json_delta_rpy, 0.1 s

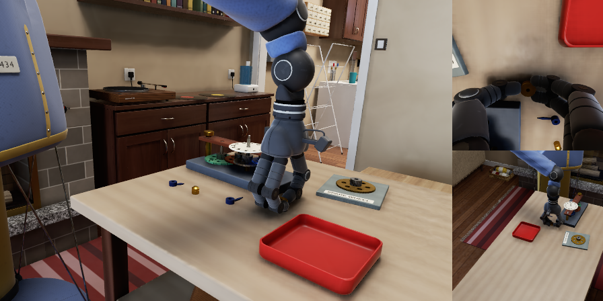R 857 -182 2, 0 0 -100, -56 -83 0, 14, tips 0 -22 158, 15 14 159, -15 17 159. Camera 845 -822 278, -15 95 -26, 98 17 4

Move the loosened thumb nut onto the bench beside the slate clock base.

{"arm": {"grip": 0.00, "thumb": {"thumb_x": 0.0, "thumb_y": -3.0, "thumb_z": 1.0}, "index": {"index_x": 0.0, "index_y": 3.0, "index_z": 1.0}, "middle": {"middle_x": 0.0, "middle_y": 1.0, "middle_z": 0.0}}}
